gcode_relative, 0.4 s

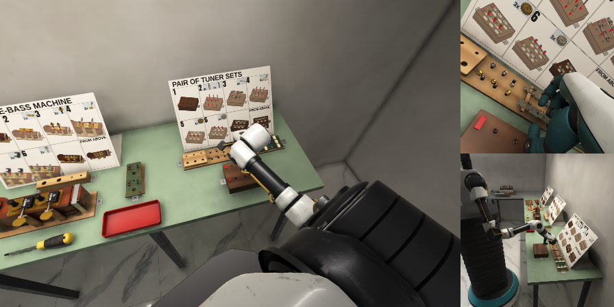R 455 -411 73, 2 -1 -100, 92 -39 2, 17, tips 17 25 106, 17 69 108, 7 44 74, -10 40 66, -22 39 60. Base. Head -38 52. Camera 50 -51 747, 49 -38 -78, -62 -79 0

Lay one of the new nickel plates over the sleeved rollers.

G91 G1 X6.7 Y-17.0 Z-5.7 A-0.5 B-0.7 C0.0 S13.4
M100 (thumb) -0.1 -0.1 0.2
M100 (index) 0.6 -1.7 -0.6
M100 (middle) -1.0 0.0 -0.1
M100 (ring) 0.1 0.5 0.2
M100 (little) 0.6 0.1 -0.2
